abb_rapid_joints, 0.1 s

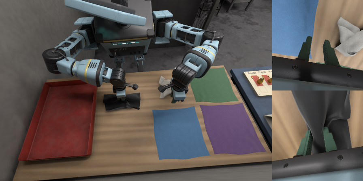R joints 140 20 -105 102 -76 79 -11, 476 -49 882, -1 0 -100, 100 -1 -1, 26. L joints 139 40 -94 89 -78 97 -46, 564 230 969, 1 0 -100, -100 9 -1, 27. Torso joints 324. Base. Camera 862 28 1597, -51 1 -86, 8 100 -4
T_ROB_R: MoveAbsJ [139.5,20.1,-104.6,101.9,-75.5,78.7,-11.2], vmax, fine, tool0;
T_ROB_R: g_MoveTo 25.8;
T_ROB_L: MoveAbsJ [139.0,39.7,-93.8,88.8,-77.8,96.6,-45.7], vmax, fine, tool0;
T_ROB_L: g_MoveTo 27.4;
Set_torso [324.3];
Set_base [0.0,0.0,0.0];

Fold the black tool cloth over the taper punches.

T_ROB_R: g_MoveTo 21.6;
T_ROB_L: MoveAbsJ [139.0,39.7,-93.8,88.7,-77.8,96.6,-45.7], vmax, fine, tool0;
Set_base [0.0,0.1,0.0];
